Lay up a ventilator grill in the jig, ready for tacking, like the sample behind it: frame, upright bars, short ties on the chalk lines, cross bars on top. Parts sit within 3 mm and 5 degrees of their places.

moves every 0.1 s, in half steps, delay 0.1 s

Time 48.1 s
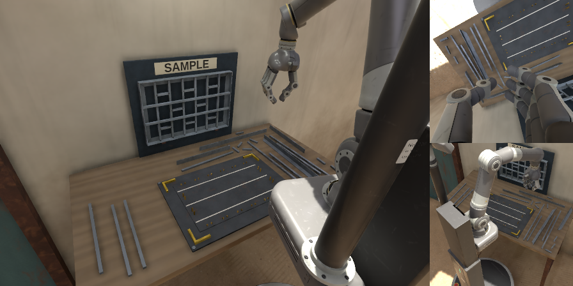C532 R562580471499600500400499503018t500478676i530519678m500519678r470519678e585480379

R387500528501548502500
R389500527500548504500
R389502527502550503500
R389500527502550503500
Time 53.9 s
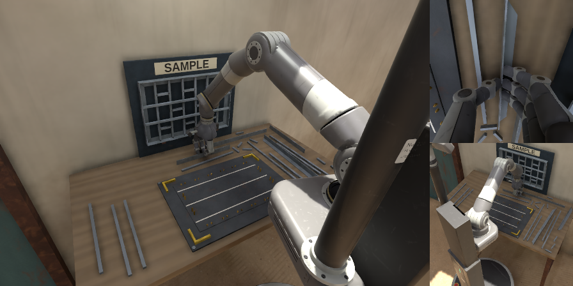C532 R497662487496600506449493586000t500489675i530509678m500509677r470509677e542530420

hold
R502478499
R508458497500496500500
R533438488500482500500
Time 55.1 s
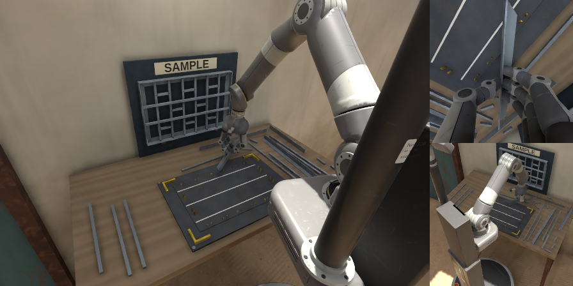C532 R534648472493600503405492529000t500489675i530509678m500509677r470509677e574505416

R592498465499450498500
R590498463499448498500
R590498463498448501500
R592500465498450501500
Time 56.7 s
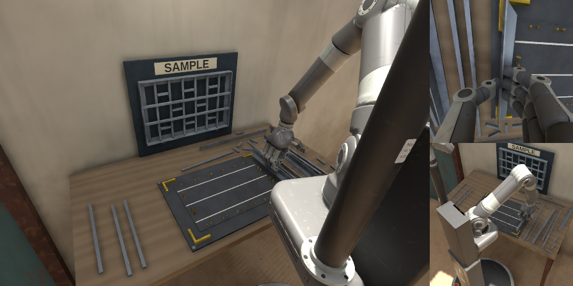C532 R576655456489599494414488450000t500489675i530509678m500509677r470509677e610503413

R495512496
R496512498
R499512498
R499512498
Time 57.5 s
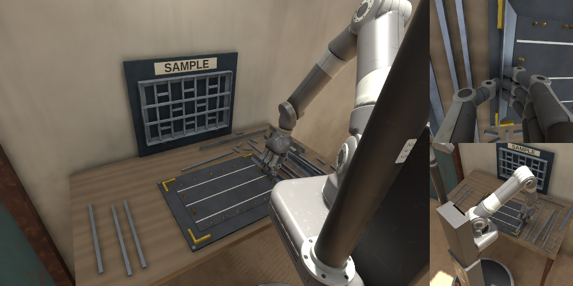C532 R575661456489599494414487451000t500489675i530509678m500509677r470510678e609507417

R500500500
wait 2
R502502499t500511495i500493497m500494497r500493497
Rt500499500i500499500m500499500r500499500
Rt500498500i500501500m500501500r500502500
Rt500497500i500503500m500503500r500503500
Rt500497500i500504500m500504500r500504500
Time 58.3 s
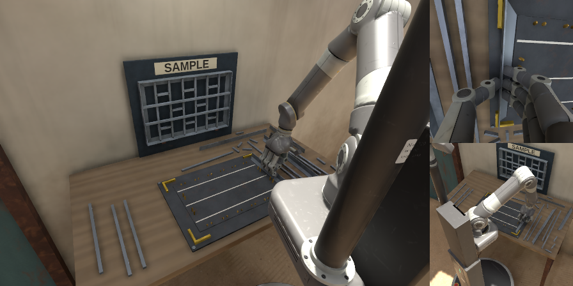C532 R575661456489599494414488451001t500487675i530511678m500511678r470512678e609507417

Rt500494500i500506500m500506500r500506500
hold
hold
hold
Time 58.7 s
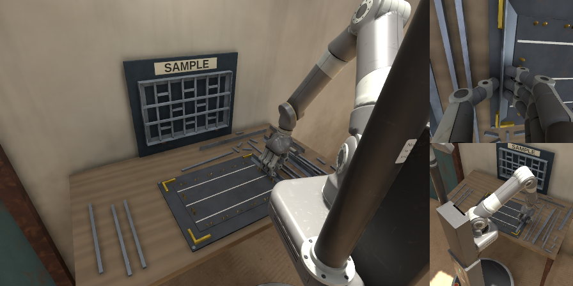C532 R575661456489599494414488451012t500481675i530517678m500517678r470517678e609507417

Ri500501500
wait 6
R501486502
R507470507
R529466531502502499500
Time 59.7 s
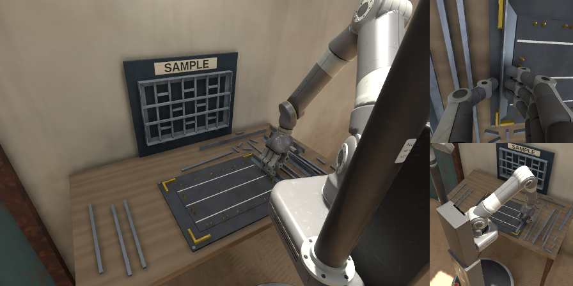C532 R576658456489599494414488451013t500481675i530517678m500517678r470518678e610505415

R552474555501502497500
R566486569501504497500
R570494572501504497500
R570498572502504496500
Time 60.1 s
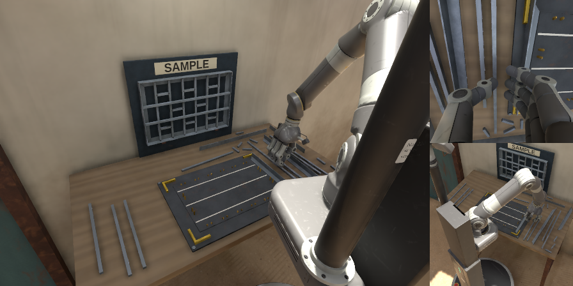C532 R589654470491599495412490453013t500481675i530518678m500517678r470518678e616508416

R567500571
R560502564502502496500
R551502553502504496500
R535502539
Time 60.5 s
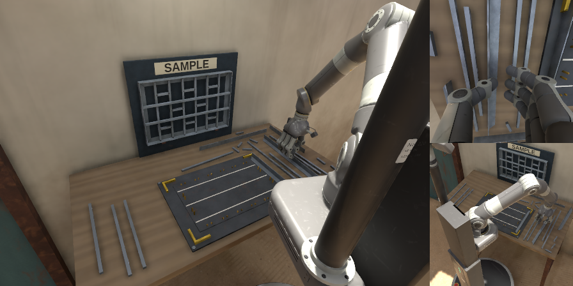C532 R603654484493600496411492455013t500481675i530518678m500517678r470518678e621515419

R522502524
R511502510
hold
R500500500
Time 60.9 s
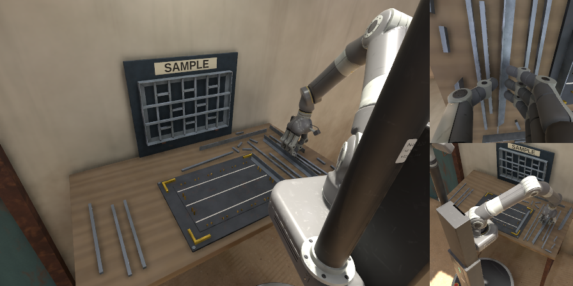C532 R606654488493600496411492455013t500481675i530518678m500517678r470518678e622517420

hold
R500502500
R497516499502500499500
R496528500
R497530499
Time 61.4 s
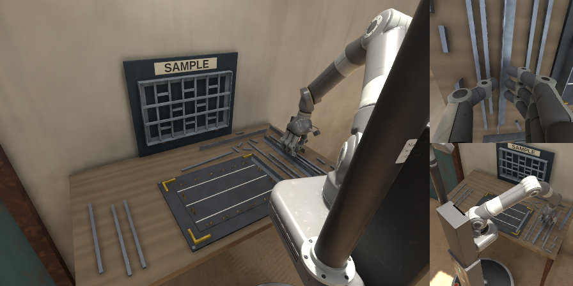C532 R605657488494600497411493455013t500481675i530518678m500517678r470518678e622518422

R500524500
R500518500
R500512500
R500508500
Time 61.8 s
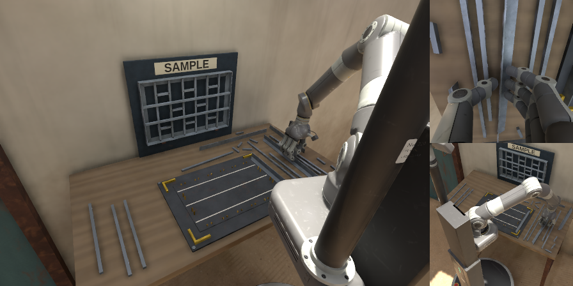C532 R605662488494600497411493455013t500481675i530518678m500517678r470518678e622521423

hold
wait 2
Rt500504500i500495500m500495500r500495500
hold
Ri500495500
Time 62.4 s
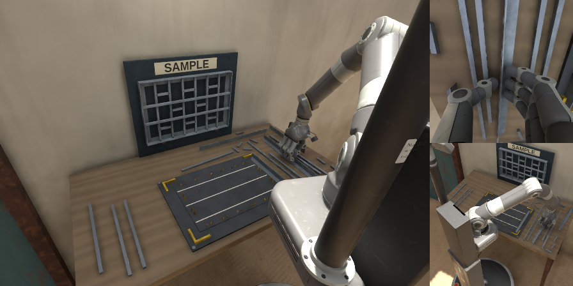C532 R605662488494600497411493455010t500482675i530516678m500515678r470516678e622521424

Rt500504500i500495500m500495500r500495500
Rt500504500i500495500m500495500r500495500
Ri500495500m500495500r500495500
Rt500501501i500499500m500499500r500496500
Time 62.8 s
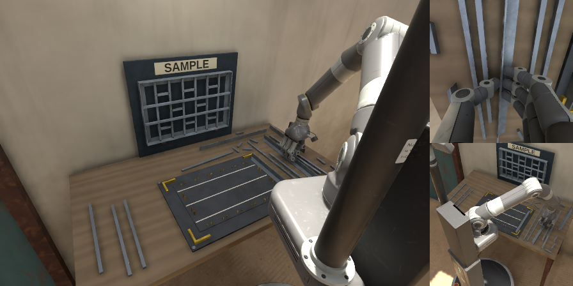C532 R605662488494600497411493455001t500486675i530510678m500510678r470510678e622521424

Rt500508497i500496498m500496498r500496498
Rt500517492i500491496m500491496r500492496
Rt500524487i500487494m500487494r500488494
Rr500488494
Rt500523488i500486494m500486494r500487494
hold
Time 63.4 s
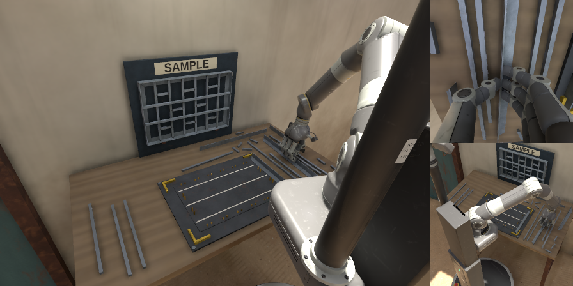C532 R605663488494600497411493455000t500488675i530509678m500509678r470509678e622521424

hold
R500480500
R494460499500498500500
R470438491500486500500
R441426483500472500500
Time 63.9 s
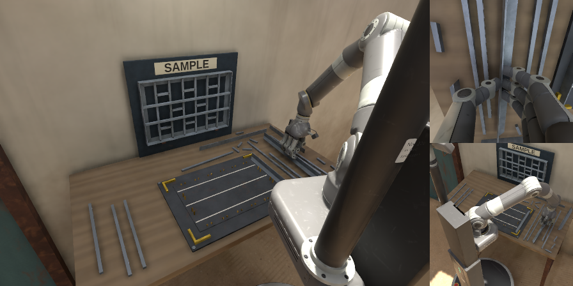C532 R603655487494600497413493451000t500488675i530509678m500509678r470509678e621516421

R417444478500462500500
R402472473500454500500
R396490472500450500500
R396494472500452500500
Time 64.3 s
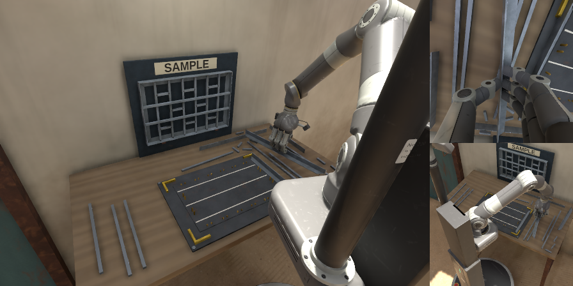C532 R582648481496600496434494425000t500488675i530509678m500509678r470509678e613510419

R395496470498452501500
R397498469498452501500
R397498469500452500500
R398498471500452500500
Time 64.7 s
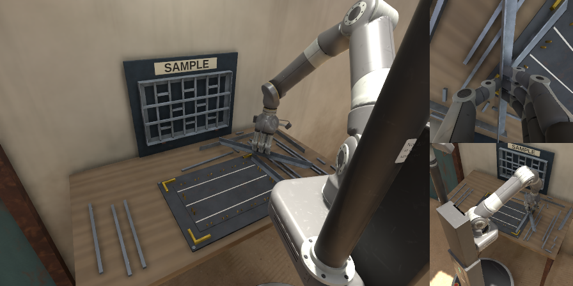C532 R559648475498600494466494406000t500488675i530509678m500509678r470509678e603510421

R396496472498452501500
R396496472498452501500
R398496471500452500500
R397498469501452502500
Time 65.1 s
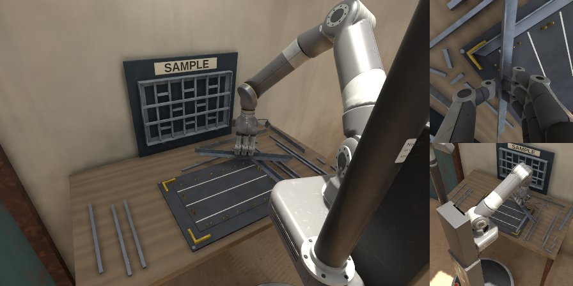C532 R536648468500600493503493400000t500488675i530509678m500509678r470509678e591513424

R395498470501452502500
R401500471500452500500
R409504473500456500500
R424506478500464500500
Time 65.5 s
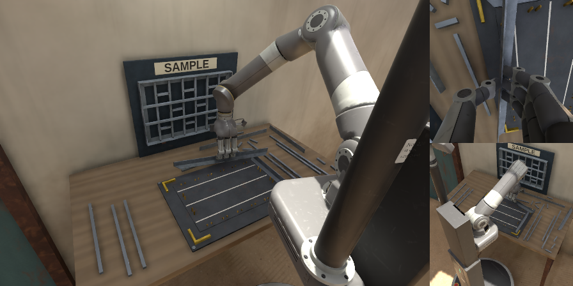C532 R514649462503600494539493408000t500488675i530509678m500509678r470509678e578518427

R450510485501476502500
R473514491501488502500
R491508497
hold
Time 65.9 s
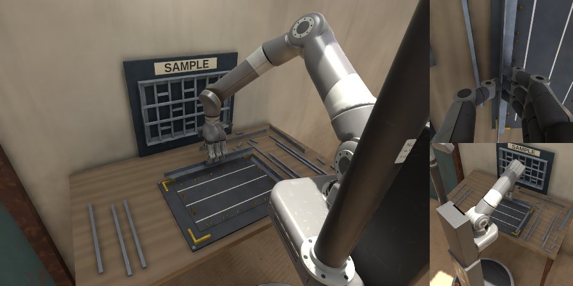C532 R506652460503600494550493413000t500488675i530508678m500509678r470509678e572521428

hold
hold
R499502503492498495500
R499506503487498491500
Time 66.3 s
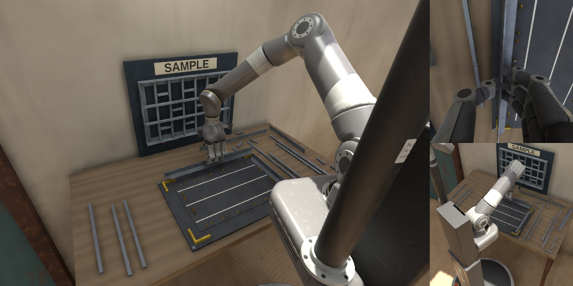C532 R506652460505600492550491414000t500488675i530508678m500509678r470509678e572523429

R498508501491500494500
R500508500
R502508499
R502510499500500500500
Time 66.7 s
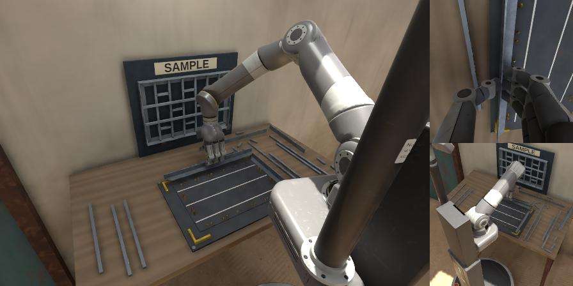C532 R506654460507599488550486414000t500488675i530508678m500509678r470509678e570526430

R502512496
R502512496
R502510496
R501510497
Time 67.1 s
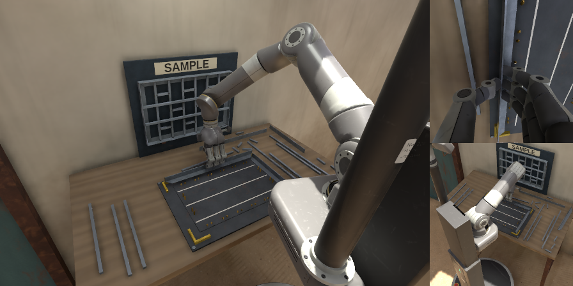C532 R506658459507599488549486414000t500488675i530508678m500509678r470509678e570528431

R500510500
R500508500
R500504500
R500502500
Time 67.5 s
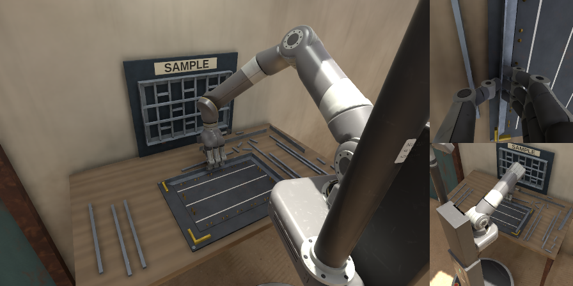C532 R506660459507599488550486414000t500488675i530508678m500509678r470509678e569530432

hold
hold
R502500499t500517491i500490495m500490495r500491496
Rt500506498i500496499m500497499r500497499
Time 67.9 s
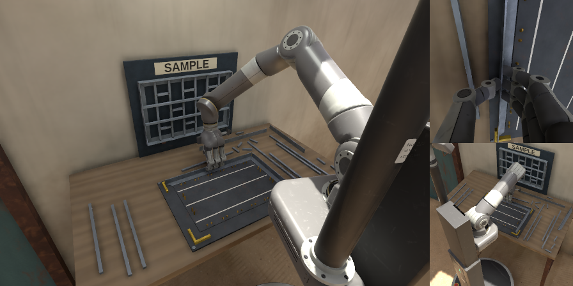C532 R506661459507599488550486414000t500488675i530509678m500509678r470509678e569530432

Rt500499500i500501500m500501500r500501500
Rt500498500i500502500m500502500r500502500
Rt500497500i500503500m500503500r500503500
Rt500496500i500504500m500504500r500504500
Rt500493500i500507500m500507500r500506500
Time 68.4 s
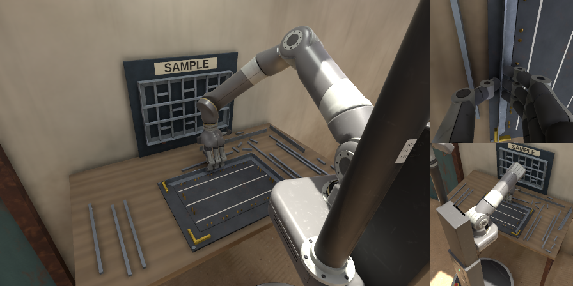C532 R506661459507599488549486414003t500485675i530511678m500511678r470512678e569530432

Rt500495500
Rt500497500m500504500
Rr500502500
hold
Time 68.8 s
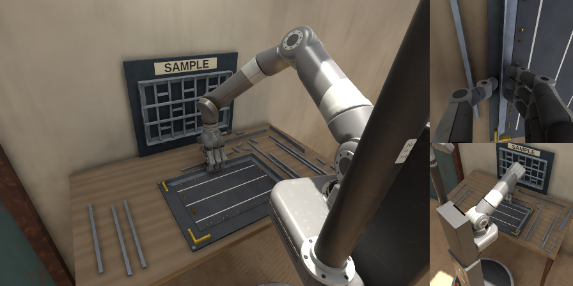C532 R506661459507599488550486414014t500480676i530518678m500518678r470517678e569530432

hold
R501480502500502500500t500498500i500502500m500502500r500502500
R506462506500508500500r500502500
R522454516500528500500
R539458527500550500500
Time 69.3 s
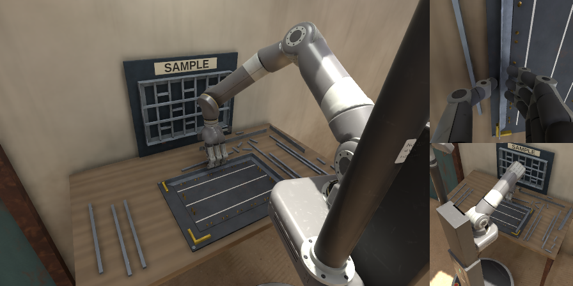C532 R509654461506599488540486410017t500479676i530519678m500519678r470519678e572525430

R549474535500560500500
R549492535500560500500
R546500535500560500500
R548500533500562500500
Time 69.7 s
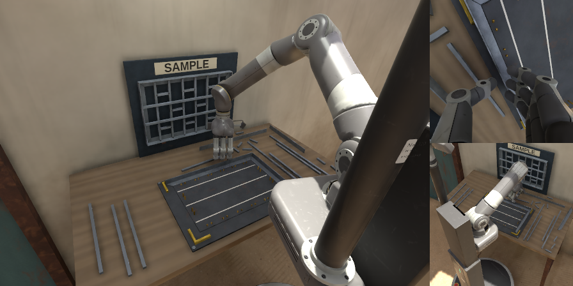C532 R519651469500599486495486401018t500478676i530520678m500519678r470519678e580522429

R548500533502562499500
R548500533502560499500
R548500533502560499500
R548500533503560501500
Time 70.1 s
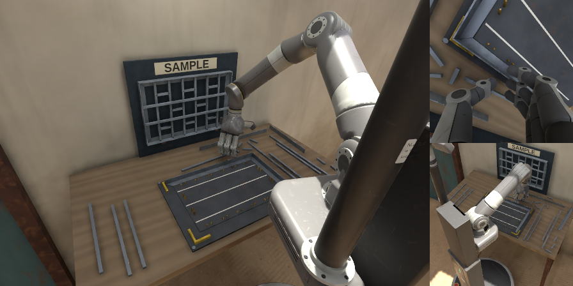C532 R530651476494599489450487414018t500478676i530520678m500519678r470519678e586519428

R548498533501560502500
R548498533500560500500
R548500533501560497500
R545500533502560499500
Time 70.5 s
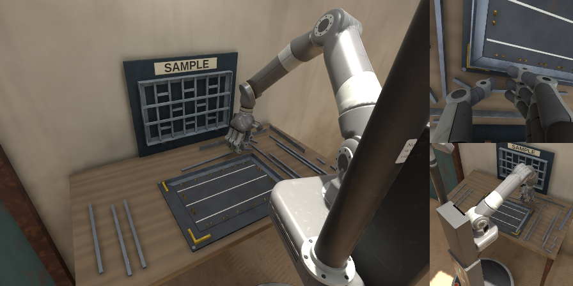C532 R540651484490599493416488447018t500478676i530520678m500519678r470519678e590517427

R547500532502560499500
R548500533502562499500
R546500535500562500500
R546500535500560500500
